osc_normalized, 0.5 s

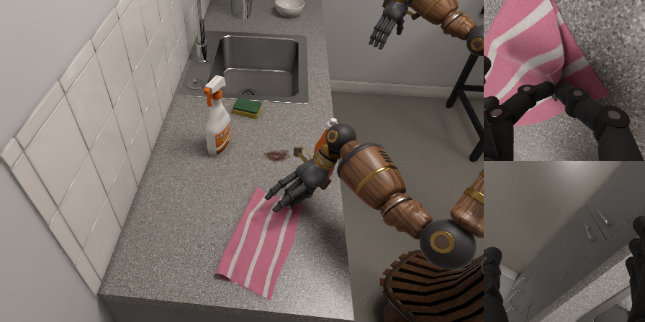R 699 -237 166, 0 0 -100, 0 100 0, 126, tips 0 -75 145, 23 74 147, 0 74 147, -23 74 147. L 418 538 35, 12 49 -86, -20 -84 -50, 0, tips 0 0 144, 23 -77 145, 0 -17 146, -23 -78 146. Camera 8 1060 878, 54 -44 -72, -63 -78 0

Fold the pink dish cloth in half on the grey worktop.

[0.000, 0.000, 0.000, 0.000, 0.000, 0.000, -1.00, 0.000, 0.000, 0.000, 0.000, 0.000, 0.000, 0.000, 0.000, 0.000, 0.000, 0.000, 0.000, -0.027, -0.016, -0.010, 0.000, 0.000, 0.000, 0.88, 0.000, 0.149, 0.029, 0.000, -0.117, -0.064, 0.000, -0.084, 0.035, 0.000, -0.104, -0.062]
